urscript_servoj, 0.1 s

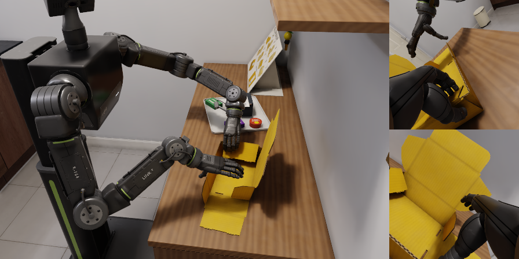R joints 9 20 -31 121 -5 -68 44, 504 -92 98, 31 17 -93, 95 -4 31, 81, tips 13 -31 90, 17 110 90, 4 110 91, -11 109 90, -25 102 74. L joints 58 39 -73 78 105 -63 -71, 517 122 60, 0 -7 -100, 10 99 -7, 33, tips 13 -17 104, 18 -62 105, 4 -62 105, -10 -62 102, -23 -64 92. Torso joints 753. Base. Camera 526 -858 801, -12 82 -56, 99 13 -2
servoj([0.1547, 0.3447, -0.5356, 2.1068, -0.0923, -1.1825, 0.7642]) # right
rq_move(0) # right
set_thumb([0.013, -0.031, 0.090]) # right
set_index([0.017, 0.110, 0.090]) # right
set_middle([0.004, 0.110, 0.091]) # right
set_ring([-0.011, 0.109, 0.090]) # right
set_little([-0.025, 0.102, 0.074]) # right
servoj([1.0161, 0.6803, -1.2722, 1.3672, 1.8409, -1.0915, -1.2383]) # left
rq_move(152) # left
set_thumb([0.013, -0.017, 0.104]) # left
set_index([0.018, -0.062, 0.105]) # left
set_middle([0.004, -0.062, 0.105]) # left
set_ring([-0.010, -0.062, 0.102]) # left
set_little([-0.023, -0.064, 0.092]) # left
set_torso([0.753])
set_base([0.000, 0.000, 0.0000])

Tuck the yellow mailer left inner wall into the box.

servoj([0.1587, 0.3356, -0.5393, 2.0869, -0.0957, -1.1926, 0.7649]) # right
set_thumb([0.012, -0.031, 0.089]) # right
set_middle([0.004, 0.111, 0.091]) # right
set_ring([-0.011, 0.111, 0.088]) # right
set_little([-0.026, 0.106, 0.069]) # right
servoj([1.0156, 0.6797, -1.2729, 1.3660, 1.8404, -1.0917, -1.2383]) # left
rq_move(160) # left
set_thumb([0.013, -0.018, 0.104]) # left
set_middle([0.004, -0.059, 0.104]) # left
set_base([0.000, 0.000, 0.0001])
